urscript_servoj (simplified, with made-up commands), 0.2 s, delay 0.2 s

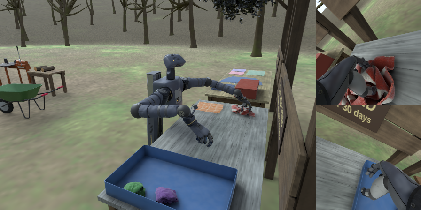R joints 70 92 -60 94 94 -61 16, 495 -526 1002, 4 21 -98, 98 -18 0, 40, tips 15 19 124, 23 74 125, 7 74 125, -10 40 66, -21 40 59. L joints 78 64 -92 72 53 -55 66, 622 551 832, 2 2 -100, -74 -67 -3, 61, tips 15 -9 124, 23 -85 125, 6 -84 125, -10 -40 66, -21 -40 59. Torso joints 631. Base. Camera 761 -1570 1616, -44 83 -34, 89 46 -2
right: servoj([1.2159, 1.6124, -1.0533, 1.6491, 1.6388, -1.0571, 0.2831])
right: rq_move(149)
right: set_thumb([0.015, 0.019, 0.124])
right: set_index([0.023, 0.074, 0.125])
right: set_middle([0.007, 0.074, 0.125])
right: set_ring([-0.010, 0.040, 0.066])
right: set_little([-0.021, 0.040, 0.059])
left: servoj([1.3636, 1.1138, -1.6085, 1.2528, 0.9246, -0.9575, 1.1492])
left: rq_move(94)
left: set_thumb([0.015, -0.009, 0.124])
left: set_index([0.023, -0.085, 0.125])
left: set_middle([0.006, -0.084, 0.125])
left: set_ring([-0.010, -0.040, 0.066])
left: set_little([-0.021, -0.040, 0.059])
set_torso([0.631])
set_base([0.000, 0.000, 0.0000])

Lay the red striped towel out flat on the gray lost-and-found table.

right: servoj([1.2250, 1.5470, -1.0262, 1.6443, 1.7358, -1.0859, 0.1623])
right: rq_move(147)
right: set_index([0.023, 0.075, 0.125])
right: set_middle([0.007, 0.075, 0.125])
right: set_ring([-0.011, 0.040, 0.066])
left: servoj([1.3594, 1.1088, -1.6105, 1.2423, 0.9370, -0.9557, 1.1386])
left: rq_move(95)
left: set_thumb([0.015, -0.010, 0.124])
left: set_index([0.024, -0.084, 0.125])
left: set_middle([0.007, -0.084, 0.126])
left: set_ring([-0.011, -0.040, 0.066])
set_base([0.000, 0.000, 0.0002])
